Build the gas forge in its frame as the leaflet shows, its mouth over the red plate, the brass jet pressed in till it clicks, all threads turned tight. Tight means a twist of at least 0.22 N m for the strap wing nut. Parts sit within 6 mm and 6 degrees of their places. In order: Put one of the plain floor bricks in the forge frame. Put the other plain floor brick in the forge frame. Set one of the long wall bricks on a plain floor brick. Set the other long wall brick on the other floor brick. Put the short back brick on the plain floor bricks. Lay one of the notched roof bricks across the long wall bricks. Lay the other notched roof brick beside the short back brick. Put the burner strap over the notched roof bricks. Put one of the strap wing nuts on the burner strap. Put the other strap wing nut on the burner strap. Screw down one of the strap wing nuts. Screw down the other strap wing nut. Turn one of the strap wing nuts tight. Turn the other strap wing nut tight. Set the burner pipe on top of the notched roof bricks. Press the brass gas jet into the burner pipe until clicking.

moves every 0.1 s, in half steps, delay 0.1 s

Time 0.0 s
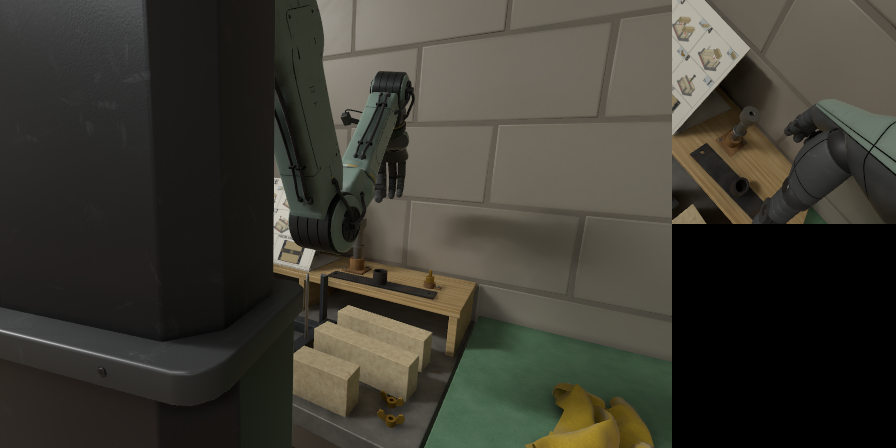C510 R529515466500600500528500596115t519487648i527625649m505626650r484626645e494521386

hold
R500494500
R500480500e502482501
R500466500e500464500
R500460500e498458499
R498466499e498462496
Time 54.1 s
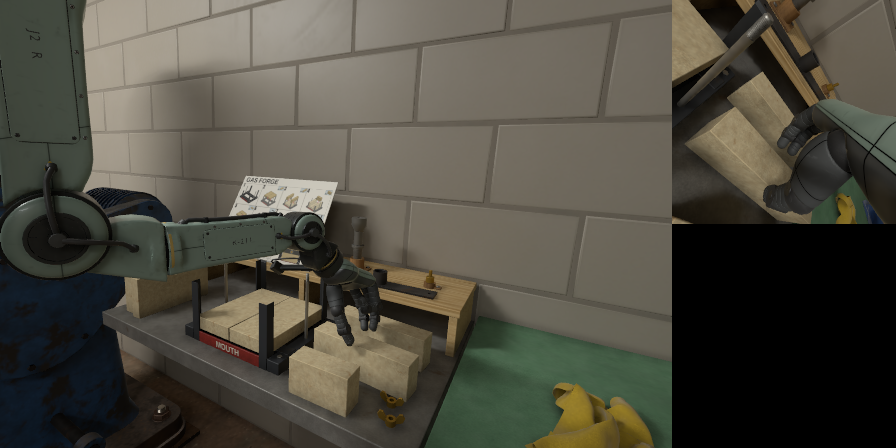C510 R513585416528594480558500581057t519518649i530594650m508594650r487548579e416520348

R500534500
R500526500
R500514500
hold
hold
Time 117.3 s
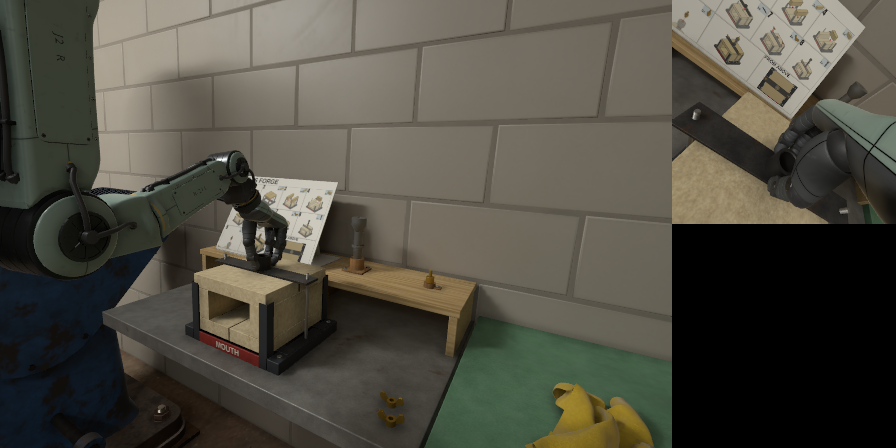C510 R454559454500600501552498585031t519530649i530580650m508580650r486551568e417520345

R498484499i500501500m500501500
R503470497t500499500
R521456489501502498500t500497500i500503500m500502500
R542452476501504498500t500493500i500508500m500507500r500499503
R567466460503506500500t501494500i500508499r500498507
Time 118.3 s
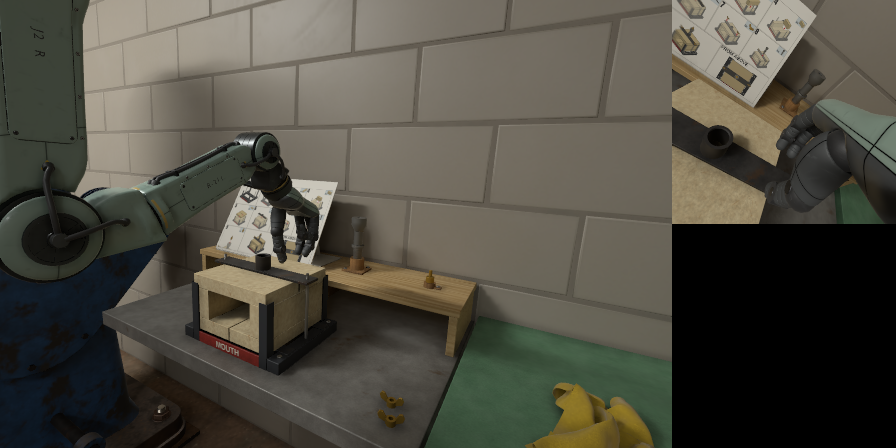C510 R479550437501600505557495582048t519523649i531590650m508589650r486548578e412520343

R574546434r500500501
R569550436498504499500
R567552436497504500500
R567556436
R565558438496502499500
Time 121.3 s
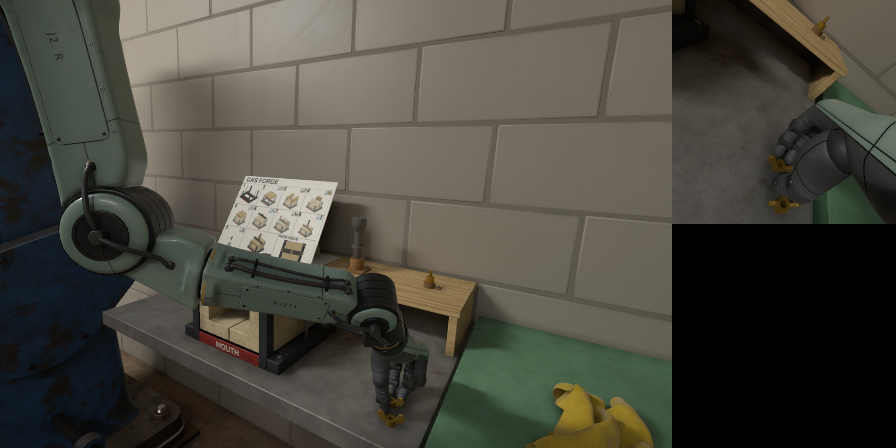C510 R528603389500600500561500579023t520535648i531577650m508577649r486549580e432519351

R500500500t500499501i500499501m500499501
R500502500t500503500i500496500m500496500
R502502501t500504500i500495500m500495500
R502504501t500505500i500494500m500494500
Ri500495500m500495500
Rt500504500i500495500m500495500
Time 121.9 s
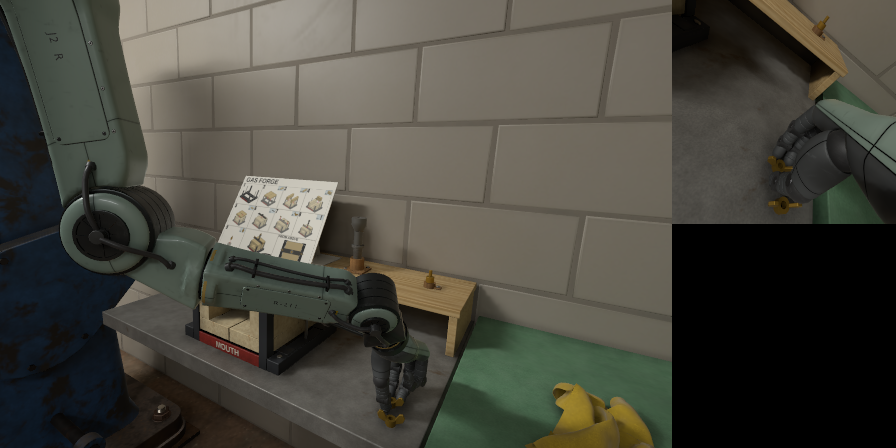C510 R528603390500600500561500579016t520537649i531572650m508572650r486548580e433519351

Rt500505500i500494500m500495500
Rt500506500i500494500m500495500
Rt500503499i500499499m500499499
Rt500507498i499498499m499498499r500500499
Rt500511497i499497498m499497498r500500496
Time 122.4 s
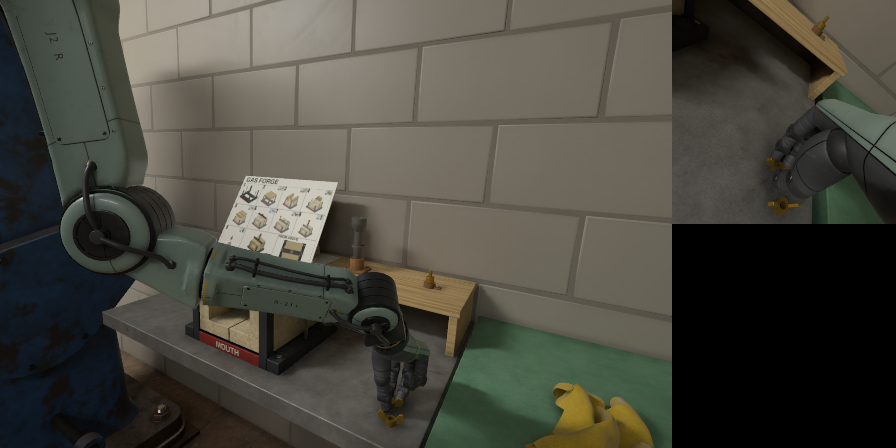C510 R528603390500600500561500579011t520538649i531568650m509568650r486548580e433519351

R499494502t501512496i499495498m499495497
R495478503t501511497r500500496
R483460514500504500500i499494498m500495498r500500497
R466448526500508500500t500508498i499495499m500496499r500500497
R453434536499510502500r500501497
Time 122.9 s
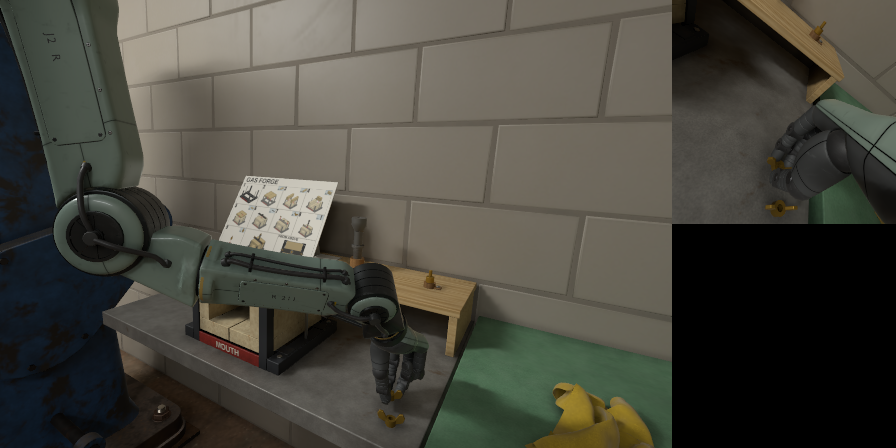C510 R526597392500600500563500578009t520540649i531568650m508568650r486548574e426520351

R446426543500512503500t501510497m500495498r500501497
R444424546500512503500t501511497i498494498m500494498r500501497
R442428548500512503500r500501497
R438430549500514503500r500501497
R435432552500514503500r500501498
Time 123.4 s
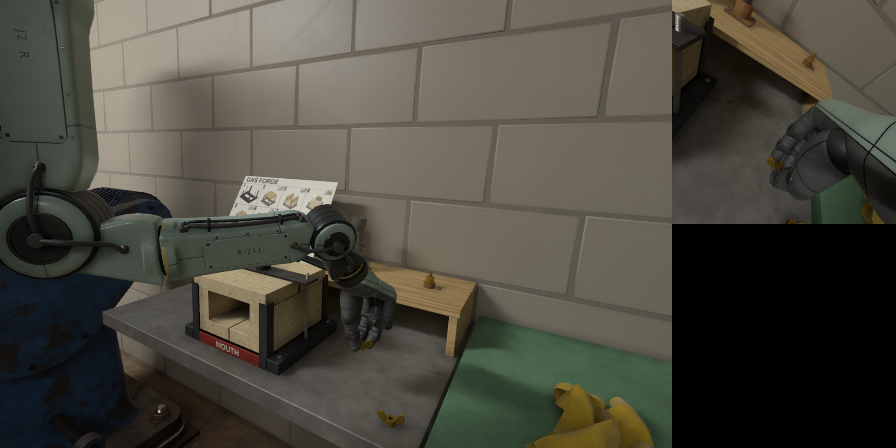C510 R510577404499600499571501570009t520540649i531567650m508567650r486550569e412520347

R434436554499514502500r500502498
R431440554499514502500
R431446554500514503500
R433450556502514501500
R430456556502514501500
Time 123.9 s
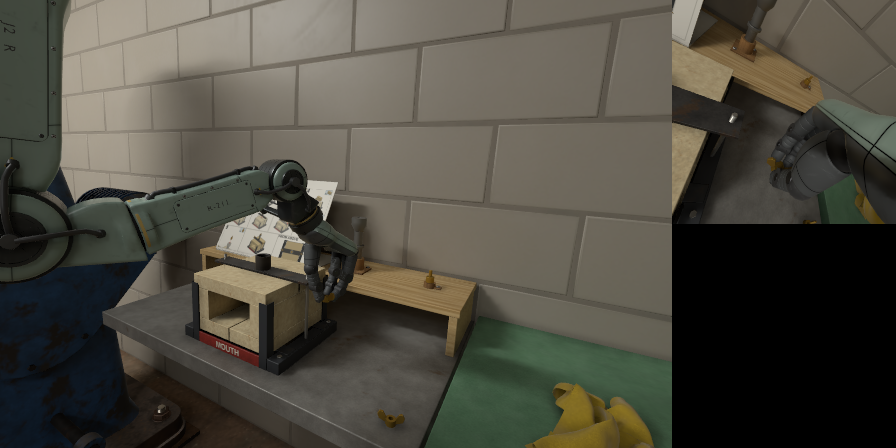C510 R492560418499600499581502559009t520540649i531567650m508567650r486552567e409519340

R429462554500514503500
R430466556500514503500
R432470557500512503500
R430474556502512501500
R427476559500514500500
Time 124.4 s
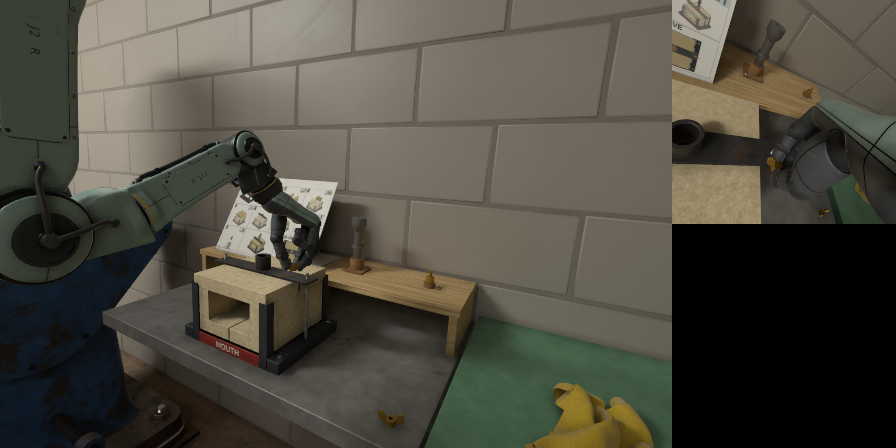C510 R473550433499600499588501548009t520540649i531567650m508567650r486552567e415520342

R425480562499514502500
R421488566499514502500
R418494566500516500500
R417500568500516500500
R417506568500516503500
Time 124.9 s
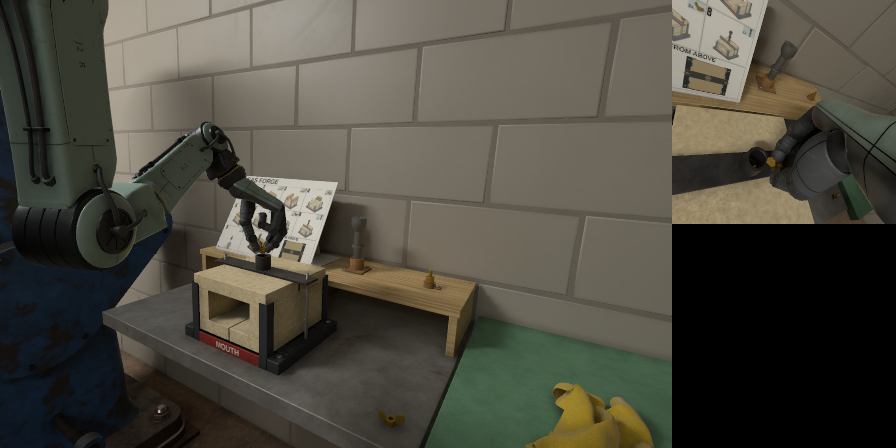C510 R451547450501600500594499534009t520540649i531567650m508567650r486552567e419520358

R418514566500516503500
R419522565499514502500
R426524560499514502500
R437524551500512500500
R456518536502508501500
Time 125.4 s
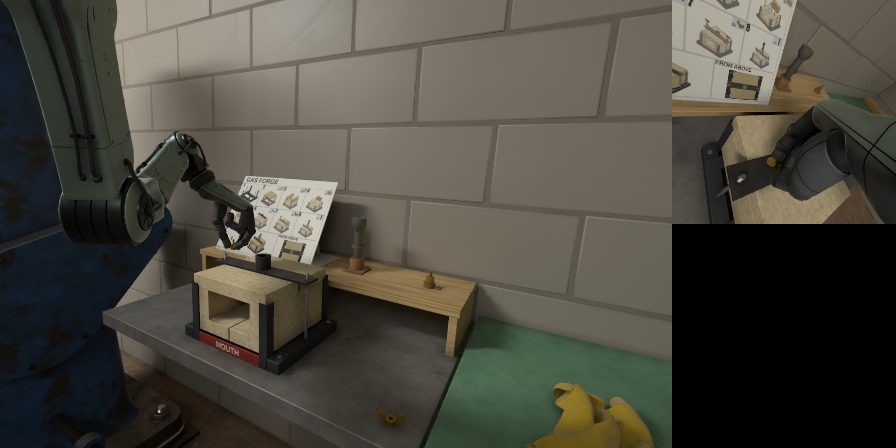C510 R429552468501600500598499519009t520540649i531567650m508567650r486552567e413516377

R473510522500504503500
R489504509500502503500
hold
hold
hold
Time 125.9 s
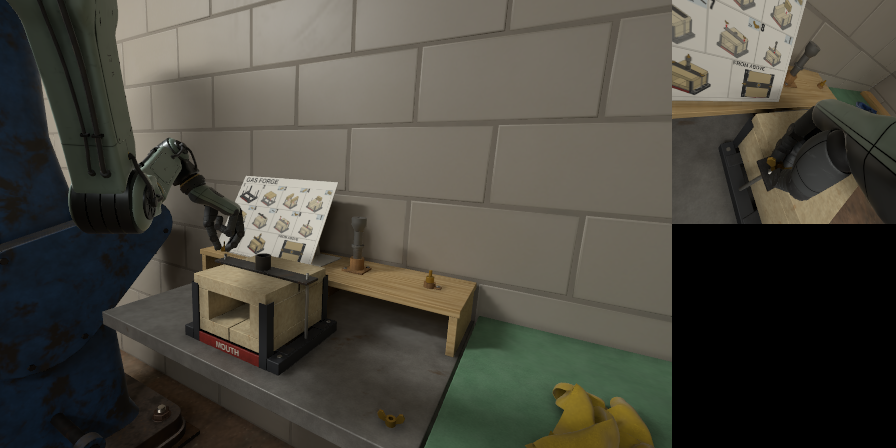C510 R424554472500600500599500516009t520540649i531567650m508567650r486552567e412515380

R501502498501500498500
R501504498503500497500
R503506497501500496500
R504506498
R503506500501500498500
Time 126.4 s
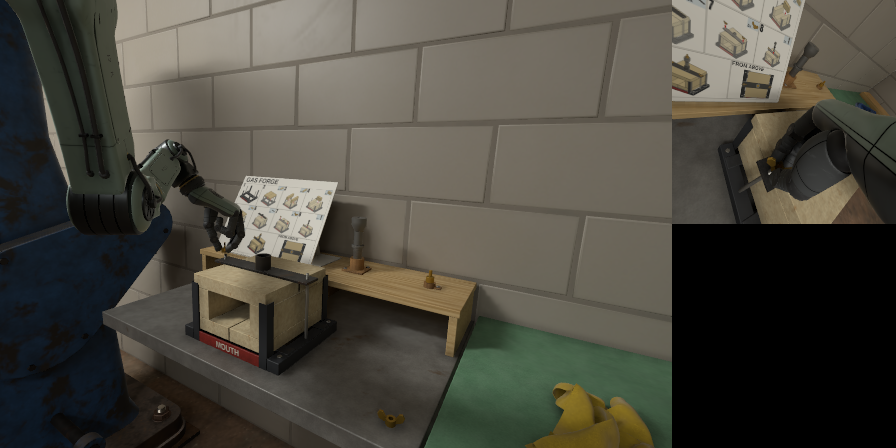C510 R425555471502600501599498516009t520540649i531567650m508567650r486552567e412516379

R500508500i499494498m499494497
R500510500
R500510500
R500510500t501509498i499495498
R500510500t501508498m500496498
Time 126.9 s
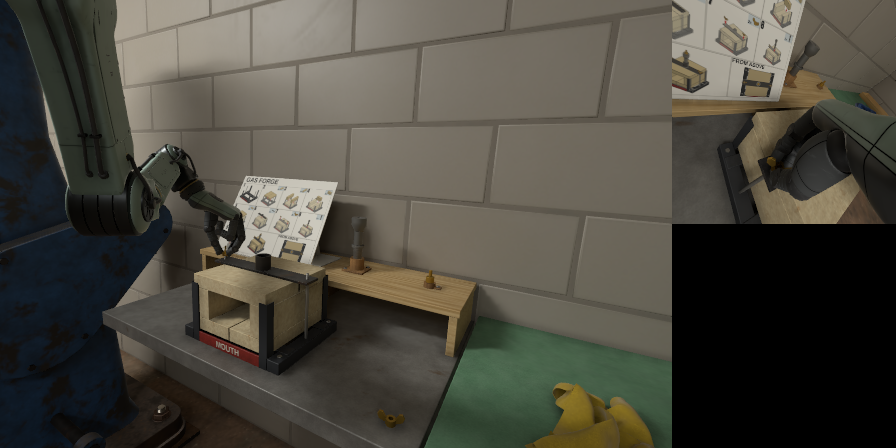C510 R425557471503600501599497516008t520540649i531567650m508567650r486552567e412516379

R500506500r500499501
hold
Rt500510498m500495498
Rt500511497i499494498
Rt500508498i499496499m500496498
Rt500503499i500499499m500499499
R500500500t500499500i500501500m499500500
R497498500m500501500
R496496499t500499500i500501500m500501500
R496484499t500499500m500501500
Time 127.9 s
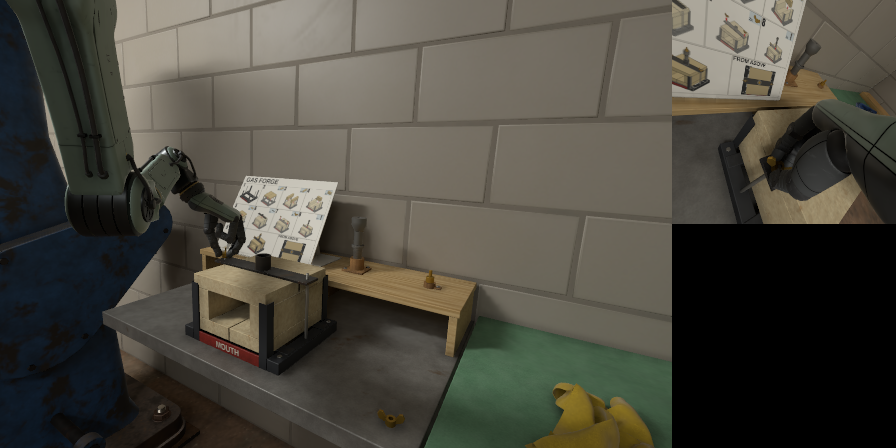C510 R425558471503600501599497516011t520538649i531569650m508568650r486551568e412516379

R501470496500498500500t500496500i499502500m500502500
R521458479500492500500t500494500i499508500m500508499r500499503
R545454457499484502500m500510499r500499506
R564460439497480503500t500498500m500507500r500499506
R576468428497476503500t500501500r500499507
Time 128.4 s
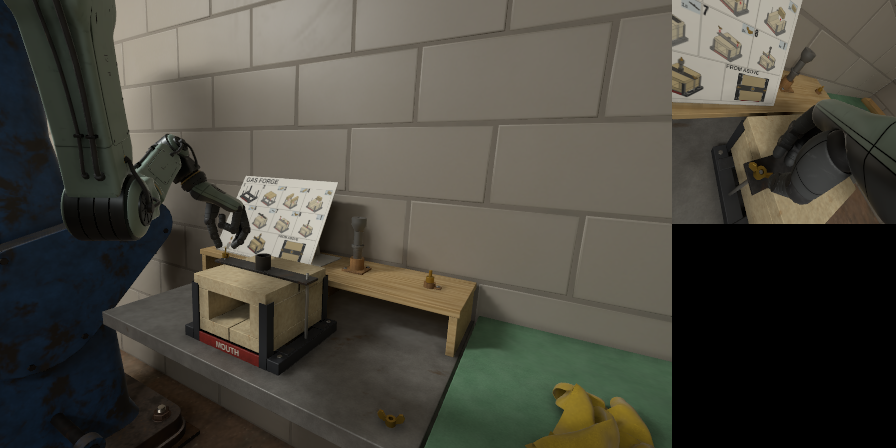C510 R431548465502600501597498524026t520533649i530577650m508578649r486550572e415518370

R580482427497474503500m500499501r500499506
R579496428496474505500m500499500
R576508431496476505500r500499502
R575514435497478503500
R571518440497480503500
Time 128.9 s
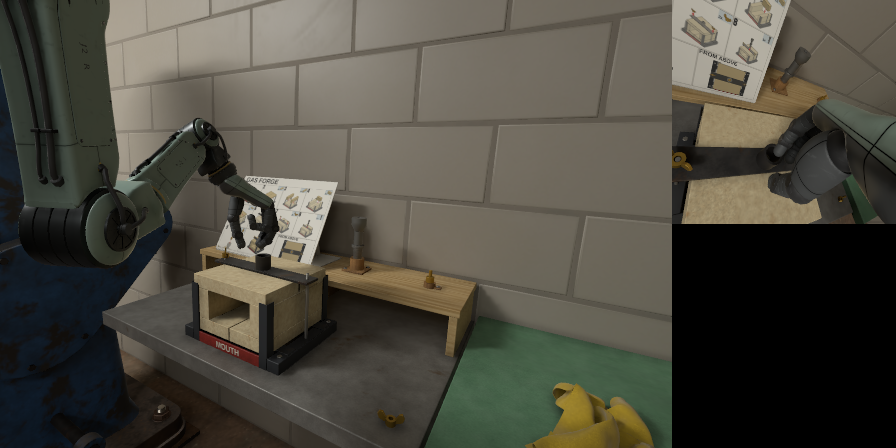C510 R452546446497600498588504547025t520534649i530578650m508578650r487549579e418520348

R567520444497482503500r500500501
R566522446497482503500
R565522448499482502500
R565524448499482502500
R564526445500482500500
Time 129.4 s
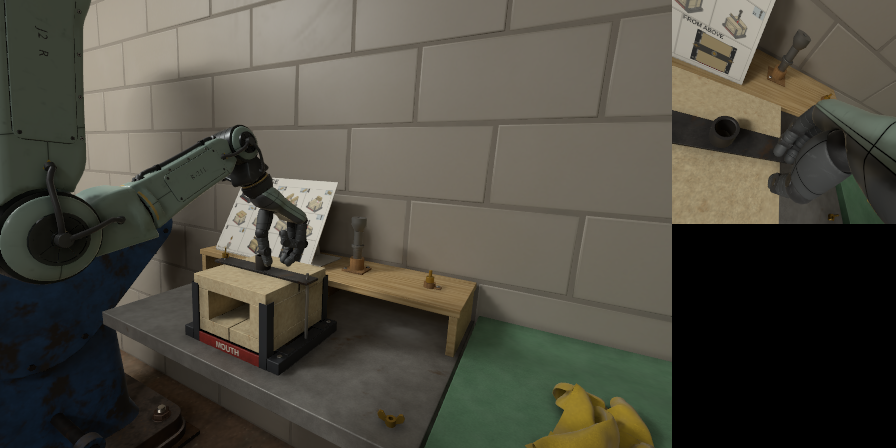C510 R470552430493600495578509562025t520534649i530578650m508578650r487548580e412520340

R562526445500482500500
R562526445498484499500
R562530445500484497500
R561532442501482496500
R561536439501482496500
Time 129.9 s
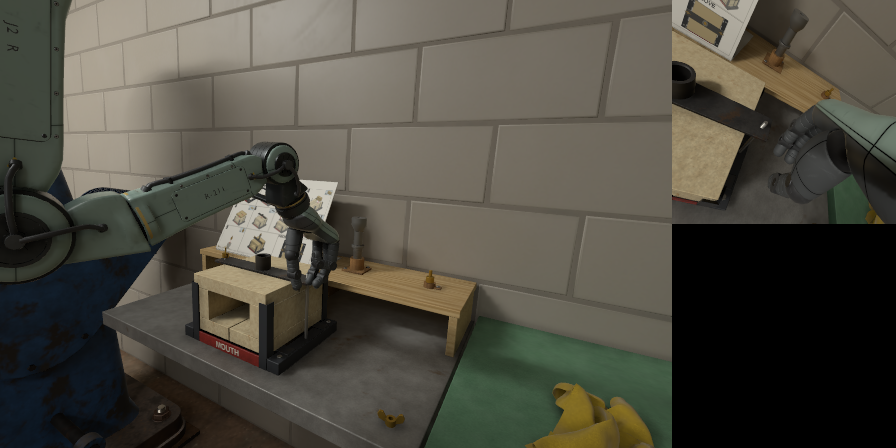C510 R486559417493600494568509573025t520534649i530578650m508578650r487548580e409520341

R562540438503482497500
R564546436503482497500
R564550433501482496500
R562558435501480496500
R562562438501480496500
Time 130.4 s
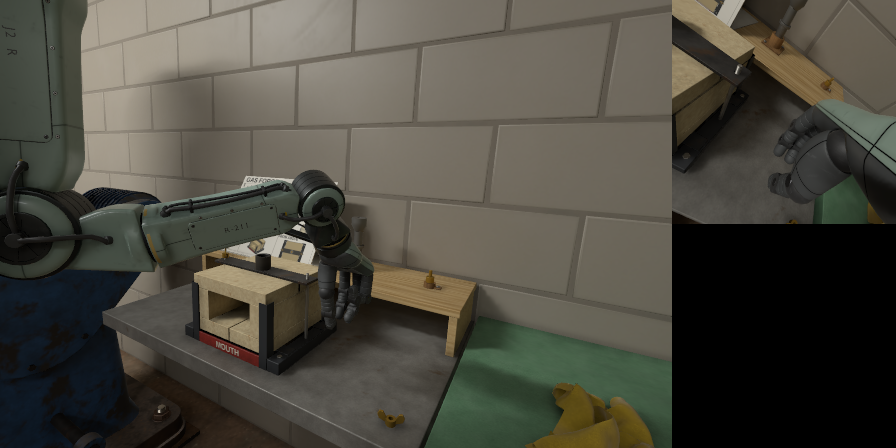C510 R505572398497600497552505585025t520534649i530578650m508578650r487548580e414520348

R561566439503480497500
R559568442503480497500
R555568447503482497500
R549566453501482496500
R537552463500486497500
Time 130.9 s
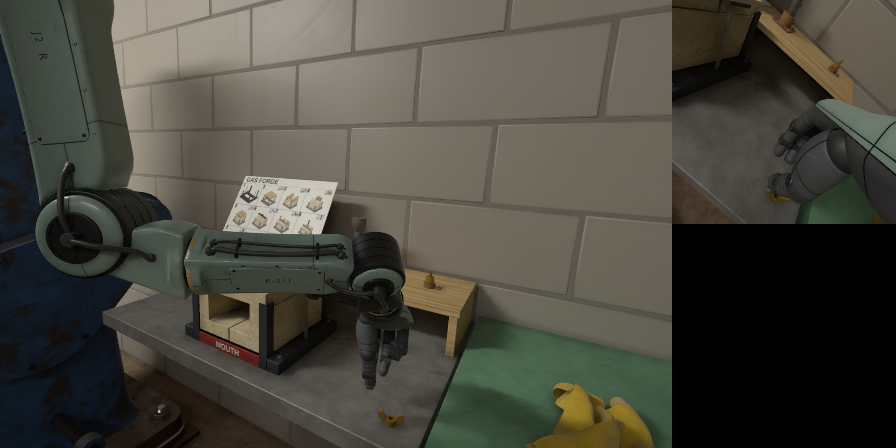C510 R521591382499600500535500594025t520534649i530578650m508578650r487548580e433519350

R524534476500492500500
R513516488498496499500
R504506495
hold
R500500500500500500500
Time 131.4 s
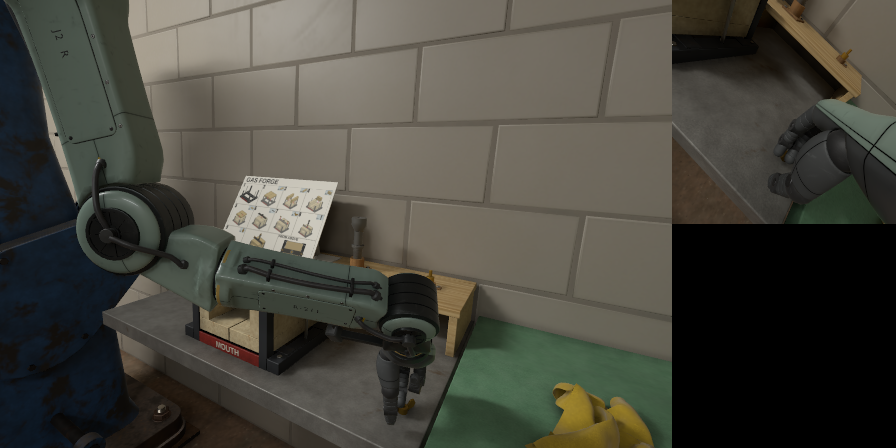C510 R526598377500600500529500596025t520534649i530578650m508578650r487548580e439518349

hold
hold
R502496504500510500500
R505490507500524500500
R508488509500540500500
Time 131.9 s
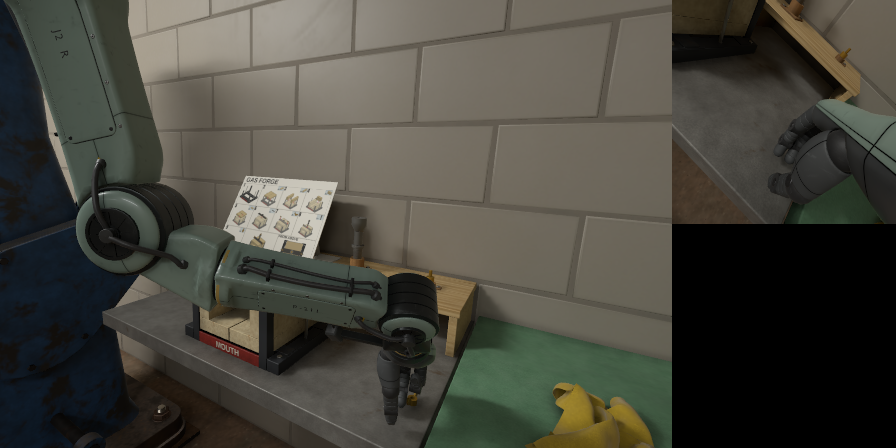C510 R526598378500600500532500595025t520534649i530578650m508578650r487548580e439518349

R511486512500552500500
R514486515500556497500
R512490516500556497500
R511494515501554498500
R512496513501550498500
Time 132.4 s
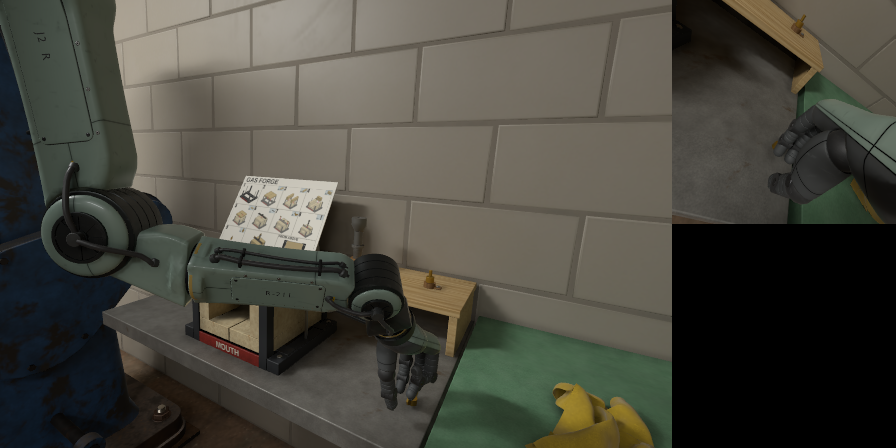C510 R530594381500600500575500567025t520534649i530578650m508578650r487548580e426520350

R512496511498546499500
R509496511498544499500
R509498511501542498500
R509500511501542498500
R509500511498542499500
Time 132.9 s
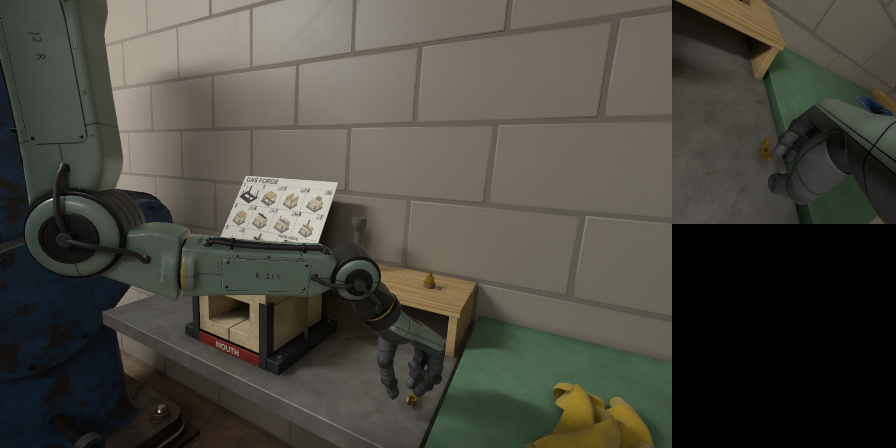C510 R533593384500600501596500529025t520534649i530578650m508578650r487548580e423520351

R509500511498542499500
R511500512500542500500
R511502512500542500500
R511504512500544500500
R511506515500548500500
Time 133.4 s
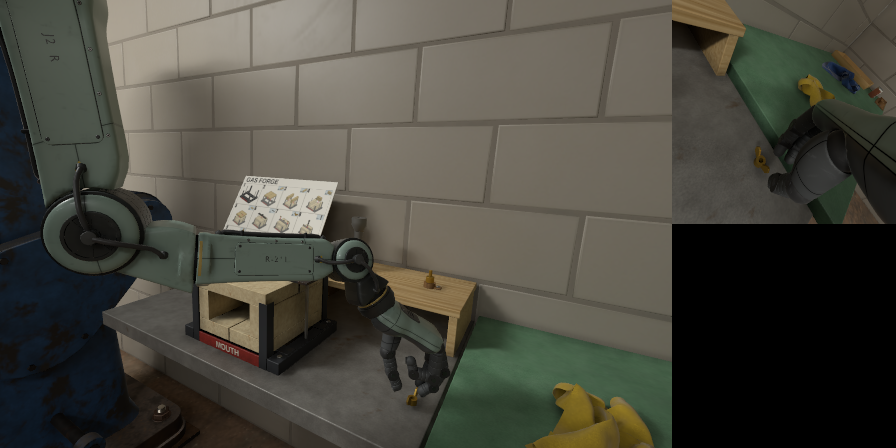C510 R536594387501600500599499489025t520534649i530578650m508578650r487548580e428520354

R510512516500552500500
R510514516500552500500
R507514517500544500500
R505512512499532502500
R500506506500516503500
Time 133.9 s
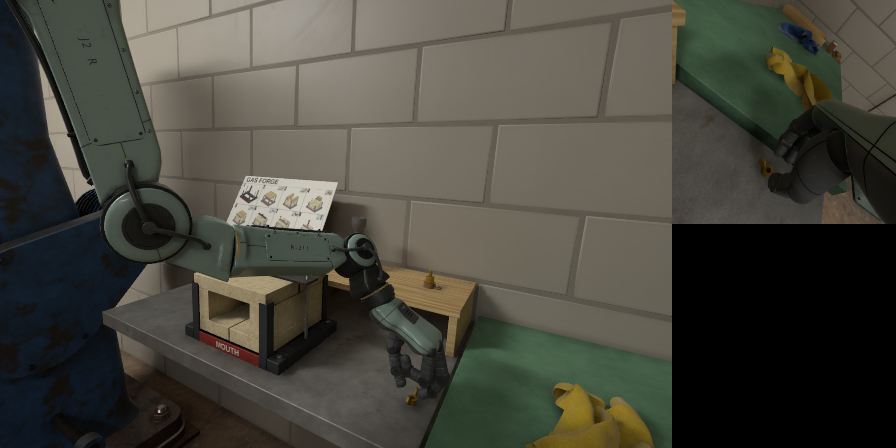C510 R538597392501600500585499447025t520534649i530578650m508578650r487548580e439517362

hold
R500500500500500500500
R500500500
hold
R500504500500498500500
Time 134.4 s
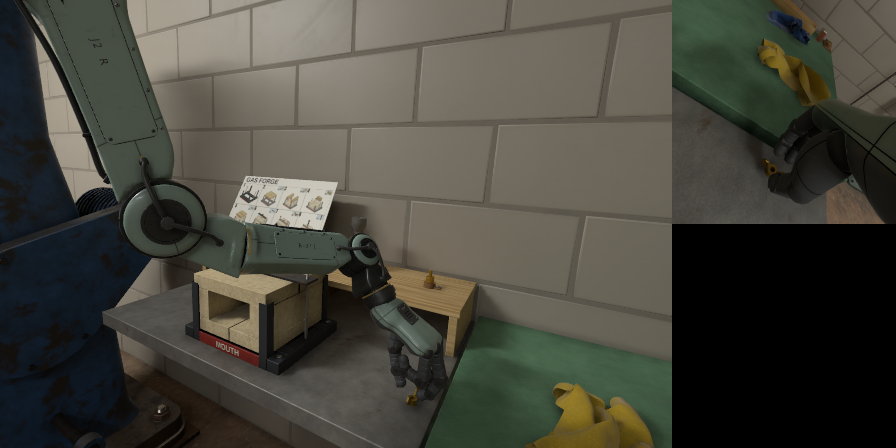C510 R538598392500600500583500444025t520534649i530578650m508578650r487548580e440517362

R502514501500494500500
R502522501500492500500
R502524501500494500500
R500522500
R500514500
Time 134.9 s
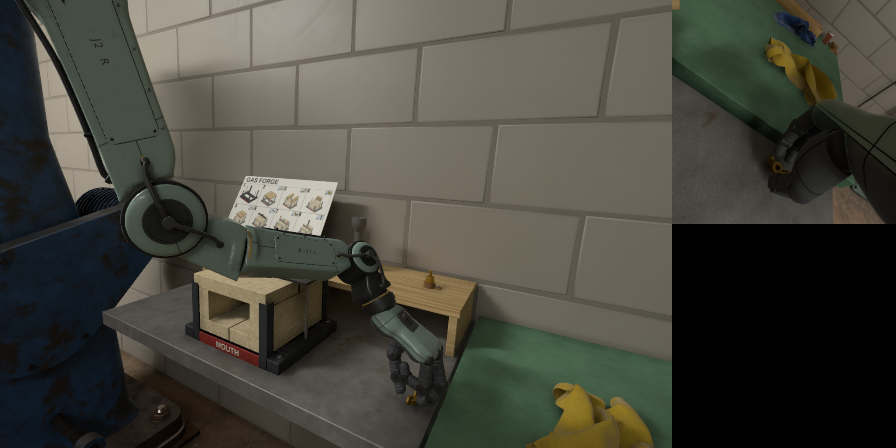C510 R538602392500600500585500447025t520534649i530578650m508578650r487548580e440517363

hold
hold
Rt500503500i500496500m500497500
R500502500t500506500i500494500m500495500
R500504500i500493500m500495500
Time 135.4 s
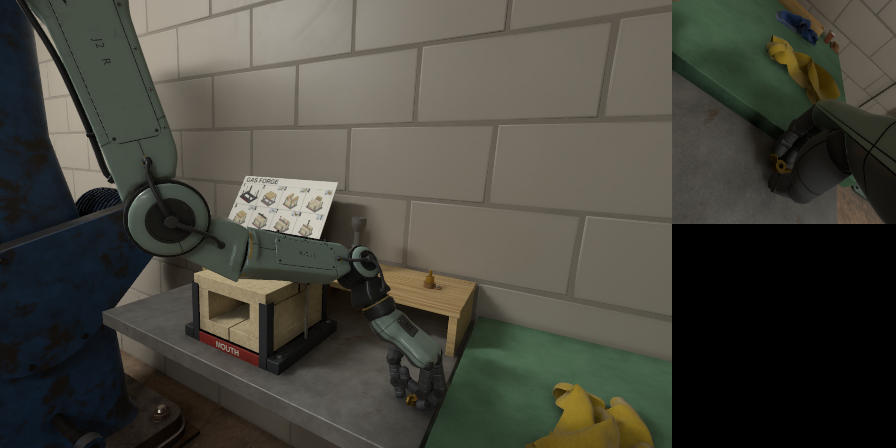C510 R538603392500600500585500447021t519535649i530575650m508576650r487548580e441517363

R500506500500498500500t500507500i500493500m500495500
Rt500507500i500493500m500495500
Rt501508499i500493499m500495500
Rm500494500
Rt501507498i500497499m500498499
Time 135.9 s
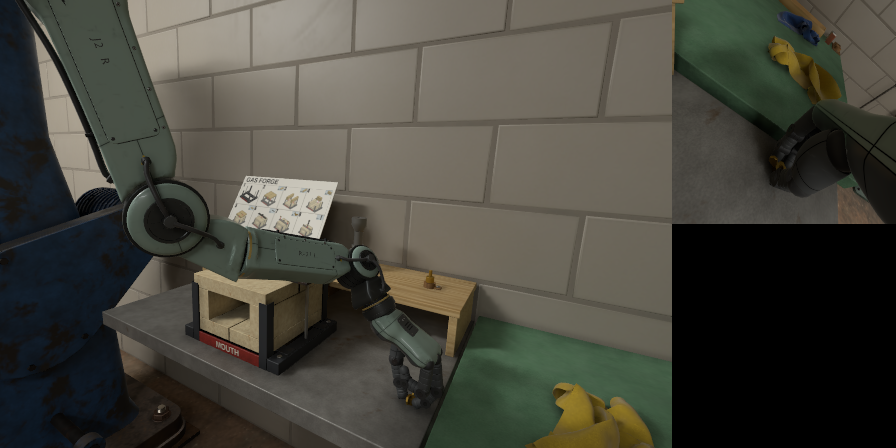C510 R538603393500600500586500448010t519539650i531567651m508570651r487548580e441517363

Rt501511497i499496499m500498498r500500498
R500504497t502515496i499495498m500496497r500500496
R498494499t502515496i499494498
R496482502r500500496
R484464512m499494497r500500497
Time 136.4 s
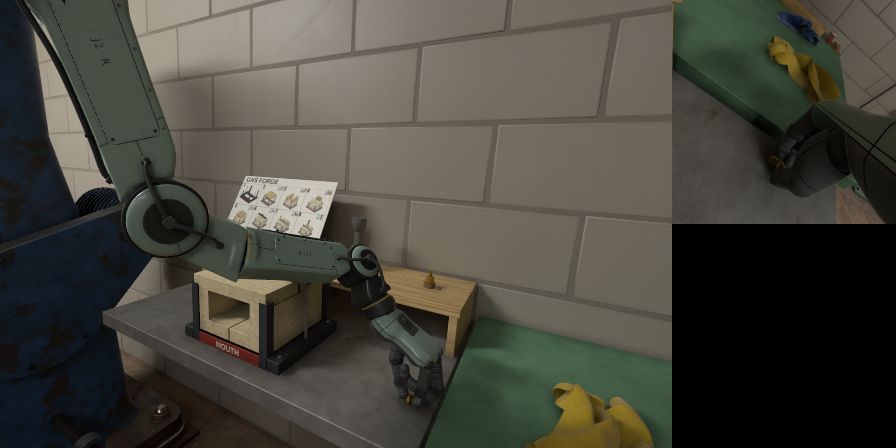C510 R538602393500600500586500448008t519541649i531566650m509570650r487548576e440517362

R469452523500498500500r500500497
R454440537500494500500r500501497
R445434545500494500500
R444432549500494500500r500501497
R442434551500494503500
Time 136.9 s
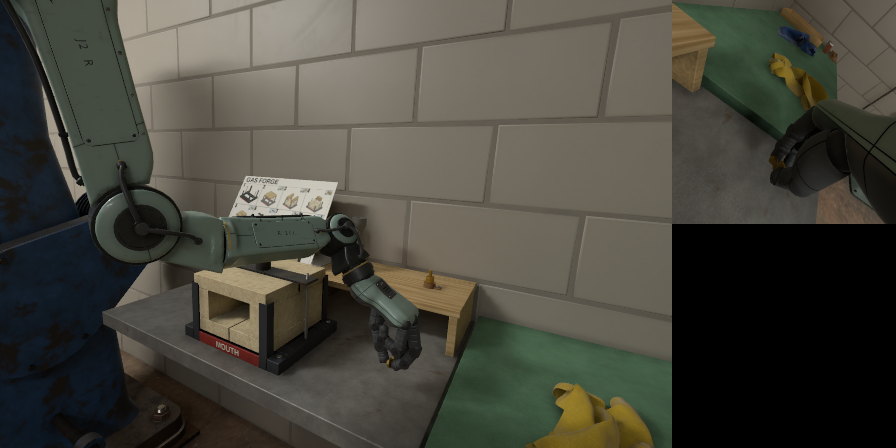C510 R526585402501600500588499452008t519541649i531566650m508570650r487550571e430519359

R440434551500494503500r500501497
R440432551500494503500
R438434549500494503500
R437436551499492502500r500501499
R438436552499492502500
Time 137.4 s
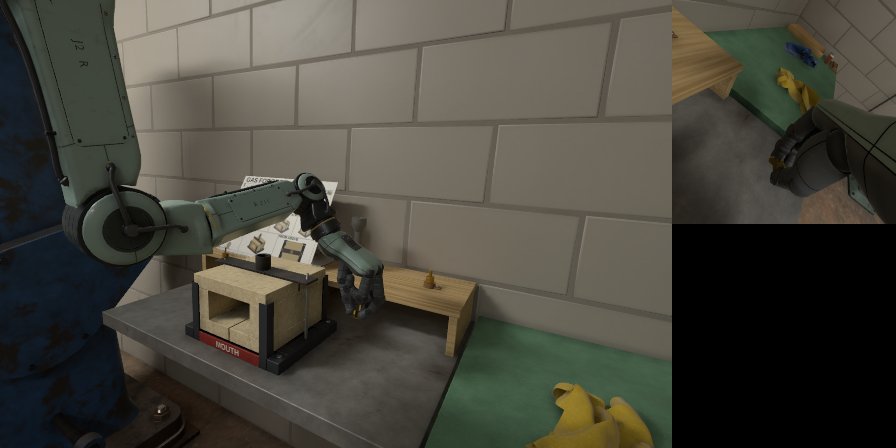C510 R509567416501600500590499457008t519541649i531566650m508570650r486551568e425520358

R437436554500494503500
R436442555500494503500
R433452556500494503500
R433470556500494503500
R437486554500494503500
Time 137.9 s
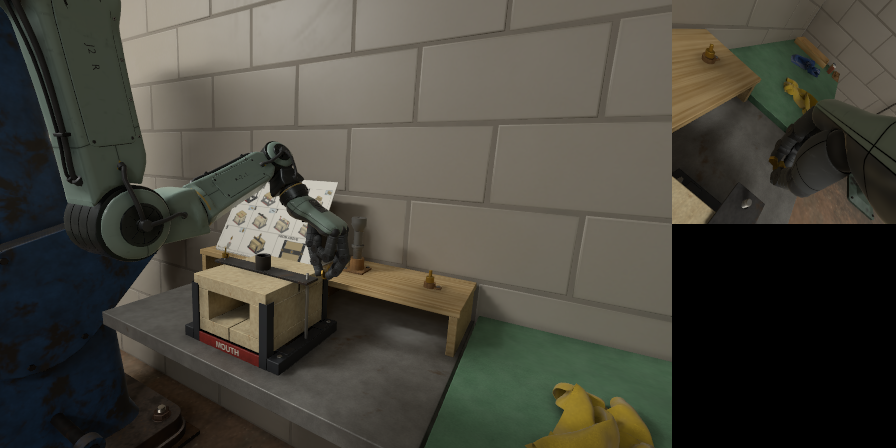C510 R491553431501600500593499462008t519541649i531566650m508570650r486551568e425519363

R452498540500494503500
R470504525
R487504512
hold
hold
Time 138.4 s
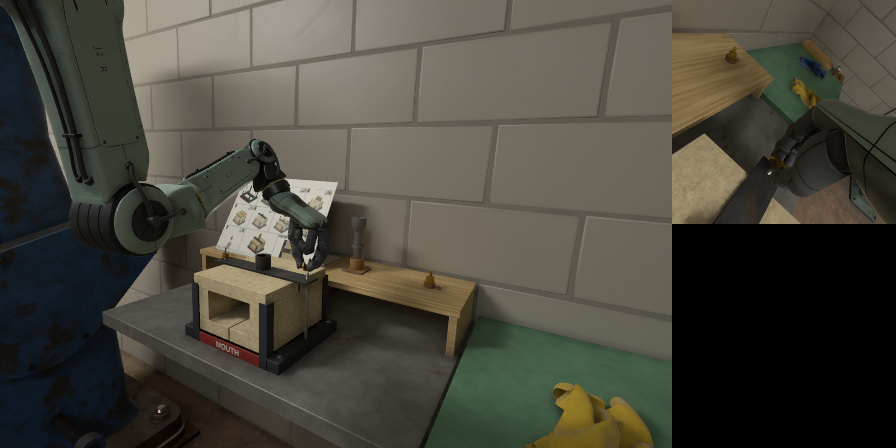C510 R483554437500600500594500465008t519541649i531566650m508570650r486551568e424519366

hold
R503502500502500501500
R503506500
R503508500500500503500
R503508500502500504500
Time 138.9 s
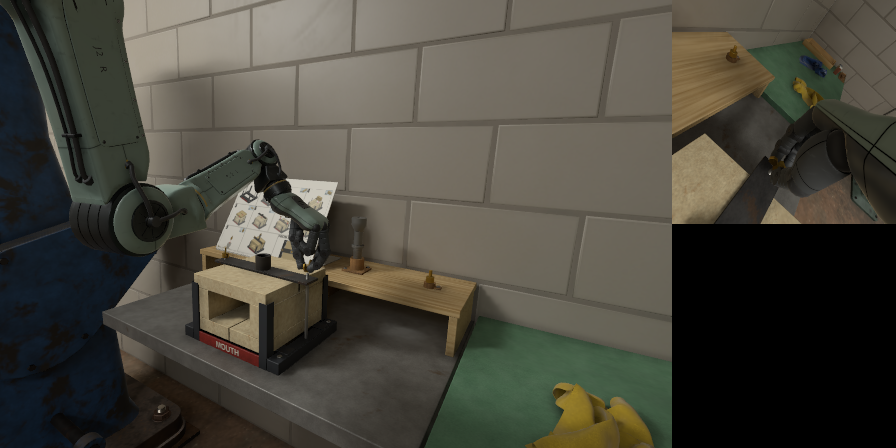C510 R484555437499600501594501465008t519541649i531566650m508570650r486551568e424519366

R503508500
R500508500
R500508500
R500510500
R500512500i498493497
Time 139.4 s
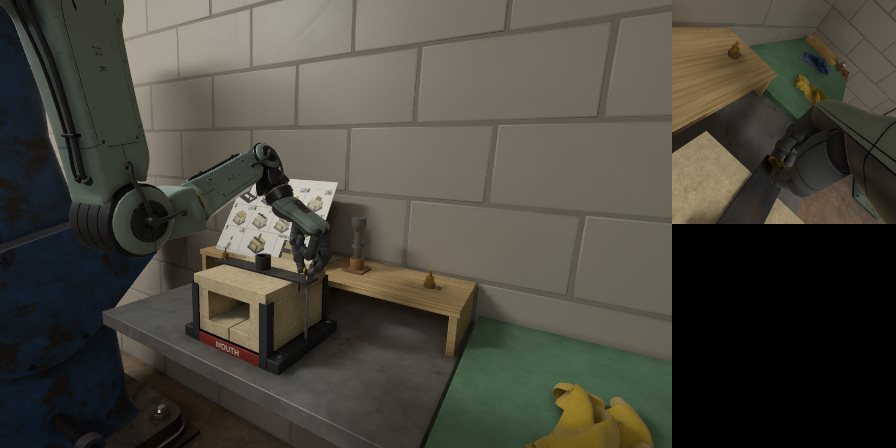C510 R484557437497600501594503465008t519541649i531566650m508570650r486551568e425519365

R500512500
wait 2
Rt502510497i499496499m500496499
R501502498t501503499i500499499m500499499
R498500499t500499500i500501500m500501500
R497498500
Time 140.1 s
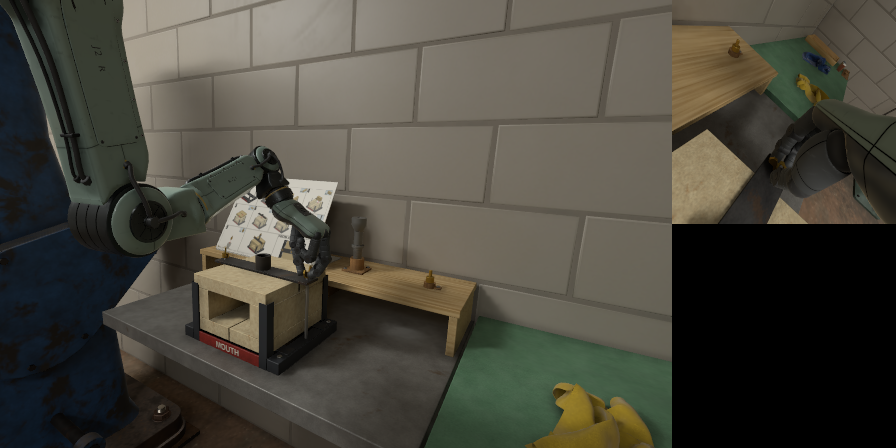C510 R484558437497600501594503465010t519540649i531566650m508571649r486551568e424519365

R497490500t500499500i500501500m500501500
R498478499498500499500
R505468491497500495500t500497500i500502500m500503500
R512466484496500489500t500495500i500508500m500507500r500499503
R514480481496500489500t501494499i500510500m500508500r500498507
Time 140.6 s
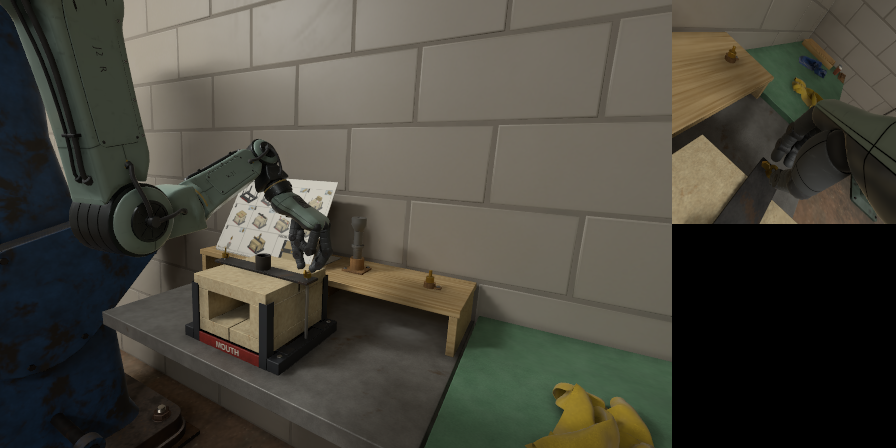C510 R485552435502600500594498465016t519537649i531570650m508575650r486551568e424519365

R513492482495500490500t501497499m500505500r500497508
Rm500501500r500498507
R503500497500500497500r500499505
Rr500500503
hold
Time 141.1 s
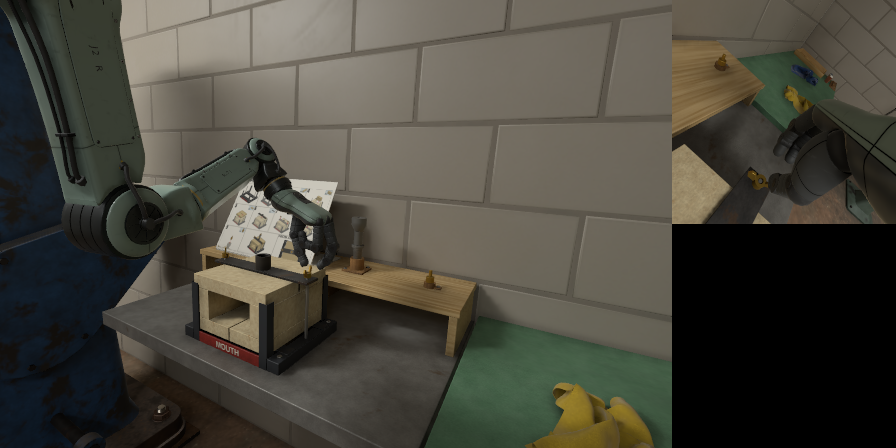C510 R487551432507600498593493465025t520534648i531578650m508579649r487548579e424519363

Ri500501500
Rt518506500i501516502m500506503r500500502
Rt547528490i502544498m501527506r500499519
Rt559550473i503571483m500566499r496530556
Rt542566454i502570470m498590475r492591556
Rt504567447i500545474m497572468r492617521
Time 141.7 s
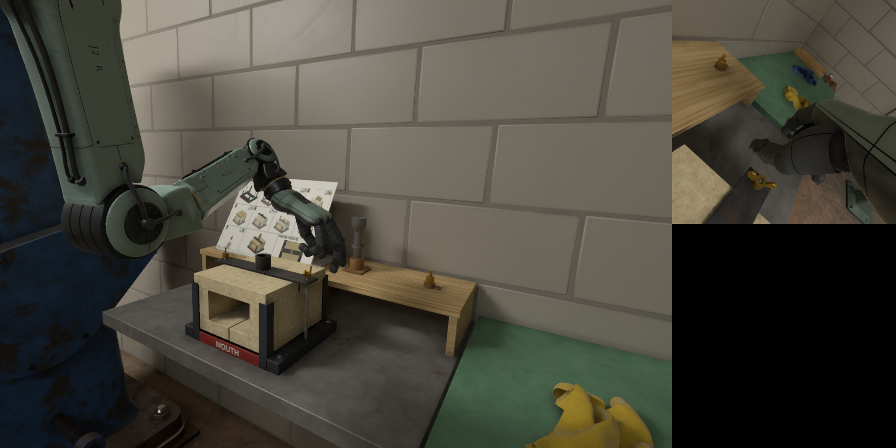C510 R487551433507600498593493465047t583580624i534648637m508644650r483578637e424519363

Rt489543464r495595480
Rt490517485i500508493m499506494r499533483
Rt501497503i496491508m499489510r500506494
Rt497482513i489456528m499442526r501476514
Rt485467517i489417532m500393502r504418514
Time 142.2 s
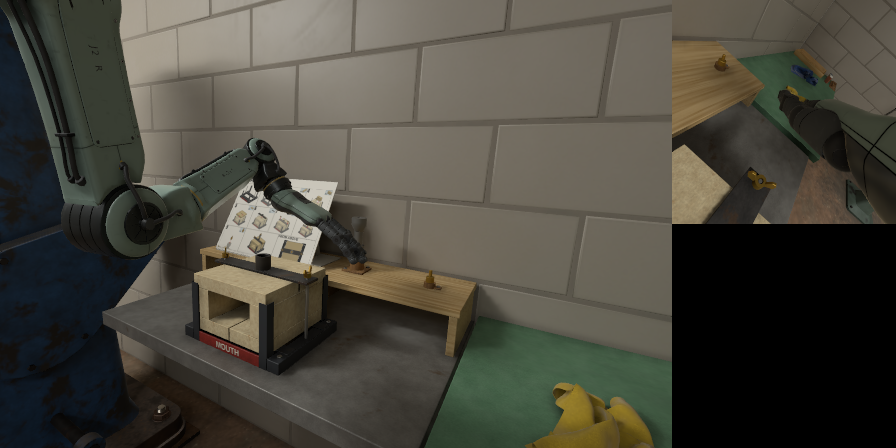C510 R487551433507600498593493465023t575616596i529654633m505661641r478661628e424519363

Rt469454509i495406516m502394461r508389474
R500500500t461450495i499438502m503435443r508413445
Rt471464493r505465445
Rt485482494i500494499
Ri500496499m500499493r500500491
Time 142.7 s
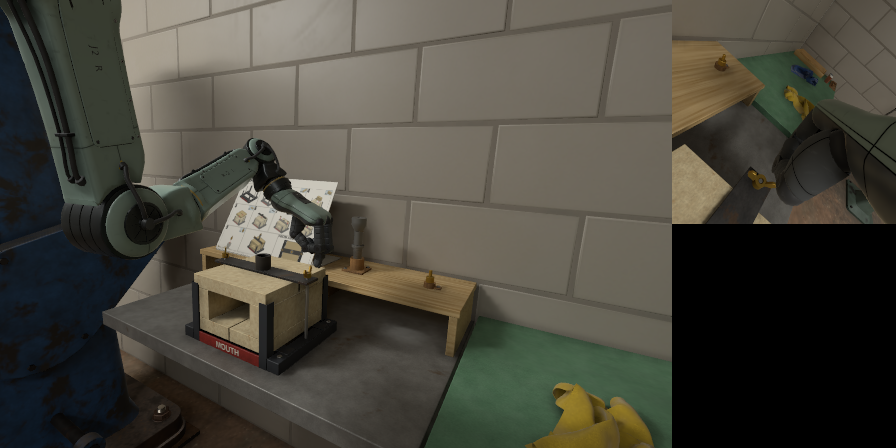C510 R487551433507600498593493465000t531556600i522564651m508553594r487548583e424519363

R500502500t498498498i501493498
R500514500i500496499
R500526500t498498499i501496499
R495528496t498499499i500498499
R490524494
